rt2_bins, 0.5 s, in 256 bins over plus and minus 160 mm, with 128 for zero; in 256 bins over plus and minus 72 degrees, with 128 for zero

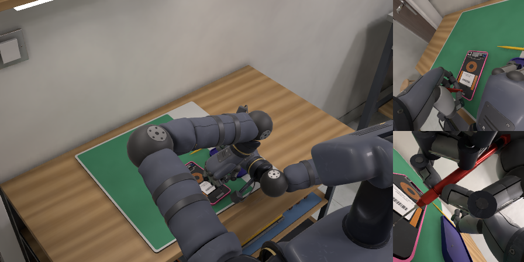R 608 -21 835, 77 -5 -64, 62 31 73, 0, tips 35 65 102, 21 42 64, 5 40 64, -10 38 59, -22 38 55. L 476 51 848, -7 -14 -99, -24 -96 15, 0, tips 18 -36 106, 19 -57 108, 6 -46 62, -10 -43 56, -22 -42 51. Base. Camera -283 470 1796, 69 -31 -66, -39 -92 2

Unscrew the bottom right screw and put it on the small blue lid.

0 128 128 128 128 128 128 255 128 128 128 128 128 128 128 128 128 128 128 128 128 128 128 128 129 133 128 129 93 255 128 128 128 128 128 128 128 128 128 128 128 128 128 128 128 128 128 128
